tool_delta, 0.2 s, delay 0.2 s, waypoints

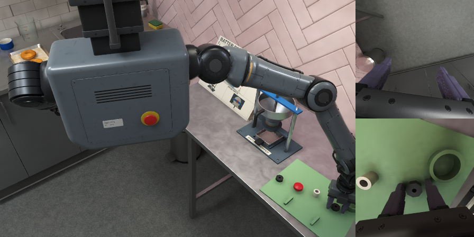R 577 1136 756, 0 100 0, 91 0 -40, 43. L -467 927 1326, 0 100 0, -99 0 -17, 94. Base. Camera 1159, -2 66 75, 100 3 0

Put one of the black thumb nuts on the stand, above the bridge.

R501500500500501500457 L500500500 B500500500
